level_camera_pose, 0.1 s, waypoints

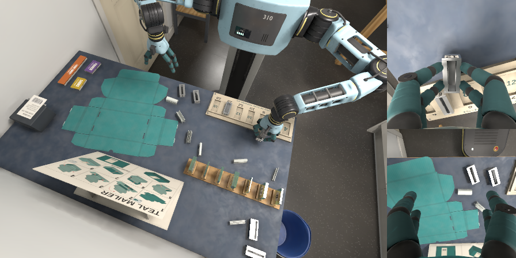R -133 629 628, 0 100 0, 94 0 -35, 112, tips 19 -66 131, 19 66 131, -19 66 131, -19 -66 131. L 330 769 349, 0 100 -1, -77 1 64, 24, tips 19 20 130, 19 -20 130, -19 -19 131, -19 21 130. Base. Camera 830, 2 90 43, 100 -2 0
R467657407500600500594500465112t500500500i500500500m500500500r500500500 L583692337500600499423501564024t500500500i500500500m500500500r500500500 B500500500

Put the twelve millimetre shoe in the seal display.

L570691355500600500412500547009t500482493i500527488m500528487r500474488
